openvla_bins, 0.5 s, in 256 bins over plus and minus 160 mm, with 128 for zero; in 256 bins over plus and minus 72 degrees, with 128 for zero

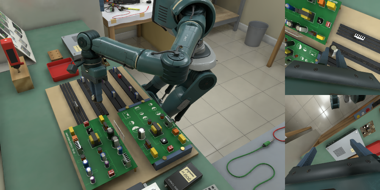R -220 -491 1225, 0 75 66, 15 65 -74, 110. L -168 6 834, 4 90 42, -62 -31 72, 23. Base. Camera 656, 0 -75 -66

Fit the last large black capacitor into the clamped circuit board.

128 128 128 128 128 128 255 176 148 103 107 90 139 0 128 128 128
